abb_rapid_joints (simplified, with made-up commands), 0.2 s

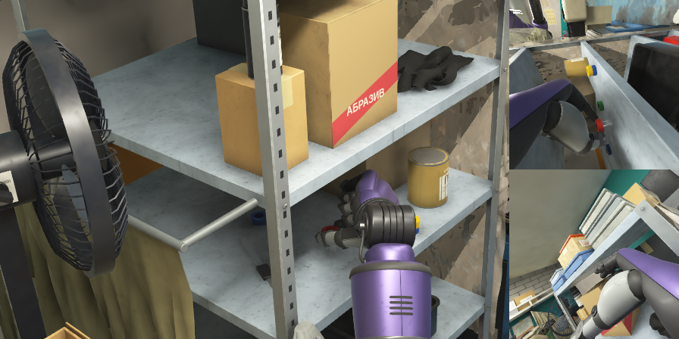R joints 98 36 -38 141 -137 69 -46, 470 0 581, 18 98 -2, 89 -15 43, 168, tips 26 -18 216, 37 182 218, 7 183 219, -22 184 213, -49 181 180. L joints 44 40 -23 130 63 -68 -61, 742 199 58, 85 -12 -52, 14 99 0, 18, tips 26 -51 217, 27 -114 219, 11 -77 118, -17 -73 105, -38 -71 95. Torso joints 429. Camera -22 1513 1040, 52 -71 -47, -83 -55 -8
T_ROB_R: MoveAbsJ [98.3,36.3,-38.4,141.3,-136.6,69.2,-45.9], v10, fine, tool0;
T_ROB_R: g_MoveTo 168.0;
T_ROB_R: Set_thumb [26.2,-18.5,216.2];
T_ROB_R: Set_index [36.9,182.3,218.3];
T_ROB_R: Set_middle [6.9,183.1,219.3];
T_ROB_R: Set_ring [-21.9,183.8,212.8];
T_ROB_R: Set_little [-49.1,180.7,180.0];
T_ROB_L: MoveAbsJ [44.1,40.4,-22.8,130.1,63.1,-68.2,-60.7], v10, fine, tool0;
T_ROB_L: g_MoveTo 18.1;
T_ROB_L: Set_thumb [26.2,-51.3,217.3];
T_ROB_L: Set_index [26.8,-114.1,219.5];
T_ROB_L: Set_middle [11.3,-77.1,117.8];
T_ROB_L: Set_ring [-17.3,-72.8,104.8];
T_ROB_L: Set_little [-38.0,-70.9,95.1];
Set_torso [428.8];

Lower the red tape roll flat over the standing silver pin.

T_ROB_R: MoveAbsJ [98.3,36.2,-38.4,141.3,-136.7,69.2,-45.9], v10, fine, tool0;
T_ROB_L: MoveAbsJ [42.4,40.7,-22.9,130.2,62.4,-67.0,-61.5], v80, fine, tool0;
T_ROB_L: g_MoveTo 3.2;
T_ROB_L: Set_thumb [26.4,-54.6,216.9];
T_ROB_L: Set_index [26.8,-109.7,218.9];
T_ROB_L: Set_middle [11.1,-77.2,118.3];
T_ROB_L: Set_ring [-17.4,-73.1,104.5];
T_ROB_L: Set_little [-37.3,-70.5,95.6];
